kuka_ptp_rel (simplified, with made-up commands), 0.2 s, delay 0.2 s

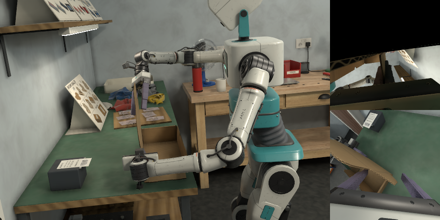R joints 87 33 -80 84 -78 73 -163, 546 -53 166, 8 50 -87, 54 -75 -38, 124. L joints 23 38 -21 68 -55 77 -95, 505 176 47, 17 -97 -15, 99 17 -1, 2. Torso joints 376. Base. Camera 220 1477 568, 13 -96 -26, -99 -11 -8

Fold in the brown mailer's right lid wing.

R: PTP_REL {A1 1.04, A2 2.79, A3 -1.28, A4 7.10, A5 -2.69, A6 -1.94, A7 21.38}
R: GRIP(105.1)
L: PTP_REL {A1 0.03, A2 -0.02, A3 0.00, A4 -0.10, A5 0.03, A6 0.06, A7 -0.05}
L: GRIP(0.4)
